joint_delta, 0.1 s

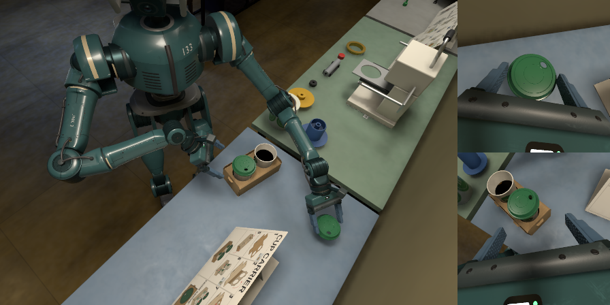R joints 70 28 -86 122 -129 57 32, 379 76 963, 27 63 -73, 92 -40 0, 110. L joints 42 31 -30 62 -145 43 10, 702 354 865, 76 -1 -65, -1 -100 0, 90. Torso joints 415. Base. Camera 824 -141 1769, -48 27 -83, 40 92 6

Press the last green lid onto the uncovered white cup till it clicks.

R500500500500500501500500 L442588532622623537406490
